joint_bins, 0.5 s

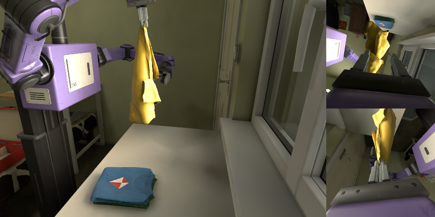R joints 128 31 97 83 -7 -110 -10, 425 -18 1311, -3 52 -85, -93 -32 -16, 4. L joints 112 80 61 110 3 -75 -64, 437 196 1053, -6 -94 -35, 100 -4 -6, 60. Torso joints 740. Base. Camera 651 -794 1258, -18 93 -33, 98 19 1

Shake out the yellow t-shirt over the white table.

117 114 140 113 137 92 87 1 127 128 127 128 128 129 126 163 130 128 128 128
